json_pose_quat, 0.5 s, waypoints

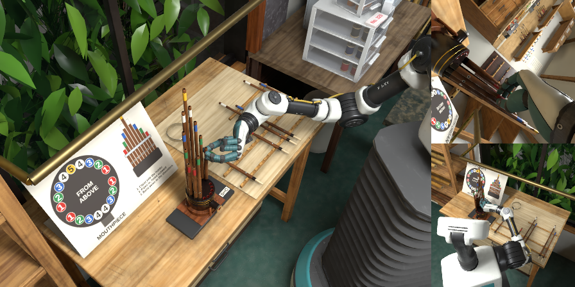R 616 -185 238, 99 14 9, -14 99 -1, 5, tips 15 36 125, 24 56 125, 6 56 126, -10 43 56, -22 42 51. Base. Camera 737 535 1136, -13 -64 -76, -98 19 0
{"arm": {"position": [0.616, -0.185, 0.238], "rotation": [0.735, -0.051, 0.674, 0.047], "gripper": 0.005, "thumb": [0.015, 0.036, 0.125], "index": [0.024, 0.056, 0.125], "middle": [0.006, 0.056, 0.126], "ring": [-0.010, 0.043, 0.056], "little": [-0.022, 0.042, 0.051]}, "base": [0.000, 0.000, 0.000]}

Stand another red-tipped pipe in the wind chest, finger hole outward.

{"arm": {"position": [0.616, -0.185, 0.239], "gripper": 0.014, "thumb": [0.015, 0.032, 0.125], "index": [0.024, 0.061, 0.125], "middle": [0.006, 0.062, 0.126], "ring": [-0.010, 0.043, 0.057], "little": [-0.022, 0.042, 0.052]}}
